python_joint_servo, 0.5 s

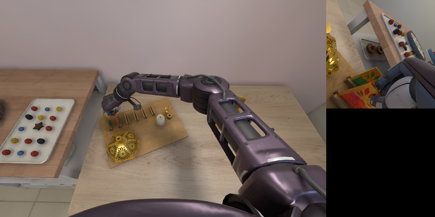R joints 73 -1 -97 68 103 -41 -60, 455 217 110, 19 15 -97, -40 92 7, 0, tips 13 33 104, 20 45 105, 5 45 105, -8 34 54, -18 33 49. Torso joints 673. Base. Head 0 56. Camera 123 0 632, 56 0 -83, 0 -100 0
arm.servo_j([1.275, -0.025, -1.690, 1.184, 1.795, -0.719, -1.049])
arm.gripper.move(0.000)
arm.move_thumb(0.013, 0.033, 0.104)
arm.move_index(0.020, 0.045, 0.105)
arm.move_middle(0.005, 0.045, 0.105)
arm.move_ring(-0.008, 0.034, 0.054)
arm.move_little(-0.018, 0.033, 0.049)
torso.move(0.673)
base.move(0.000, 0.000, 0.000)
head.move(-0.001, 0.976)

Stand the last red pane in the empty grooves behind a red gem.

arm.servo_j([1.408, 0.208, -1.676, 1.497, 1.754, -0.736, -0.854])
arm.move_thumb(0.014, 0.045, 0.100)
arm.move_index(0.019, 0.040, 0.102)
arm.move_middle(0.005, 0.039, 0.102)
arm.move_ring(-0.008, 0.034, 0.052)
arm.move_little(-0.018, 0.033, 0.046)
